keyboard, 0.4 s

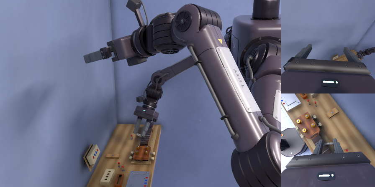R -28 673 1442, -38 83 -42, -79 -6 61, 35. L -91 163 832, -71 29 64, 66 -5 75, 110. Base. Camera 1592, -1 31 95, 100 3 0

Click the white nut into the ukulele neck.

R> d16 r3 s48 i3 q24 l4 x35
